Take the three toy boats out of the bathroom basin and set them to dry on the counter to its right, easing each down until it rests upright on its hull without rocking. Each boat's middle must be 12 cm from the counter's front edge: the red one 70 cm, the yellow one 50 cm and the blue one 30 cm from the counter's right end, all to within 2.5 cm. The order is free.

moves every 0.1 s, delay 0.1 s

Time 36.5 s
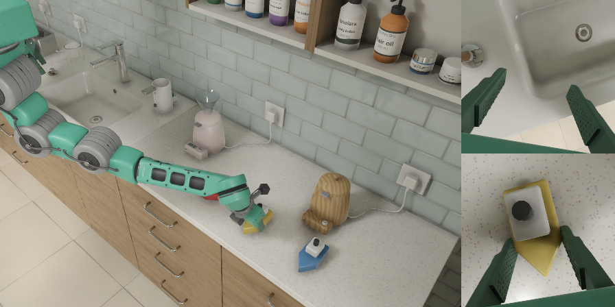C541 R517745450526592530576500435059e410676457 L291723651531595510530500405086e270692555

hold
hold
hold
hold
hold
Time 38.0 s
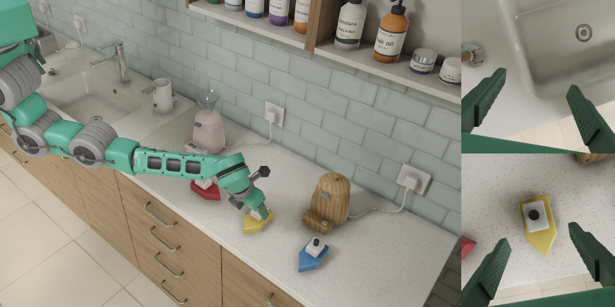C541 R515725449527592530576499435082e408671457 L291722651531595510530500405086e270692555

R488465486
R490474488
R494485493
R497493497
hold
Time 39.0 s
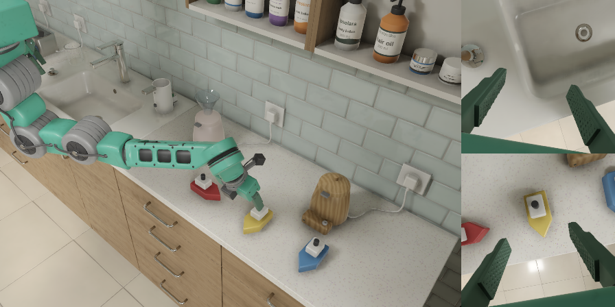C541 R511712444526592530576500435082e406666455 L291722651531595510530500405086e270692555

hold
hold
hold
hold
hold
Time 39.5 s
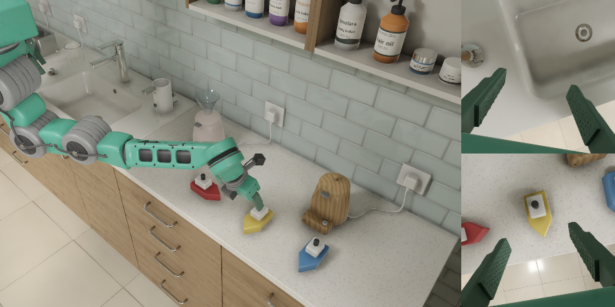C541 R511712444526592530576500435082e406666455 L291722651531595510530500405086e270692555

hold
hold
hold
hold
hold
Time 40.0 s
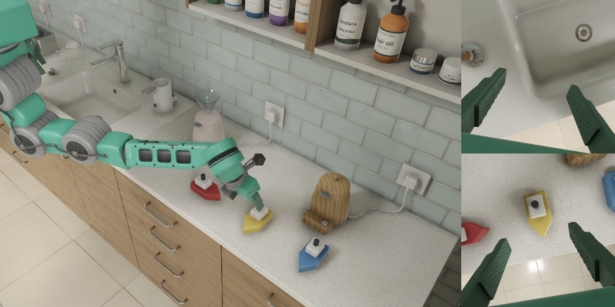C541 R511712444526592530576500435082e406666455 L291722651531595510530500405086e270692555

done
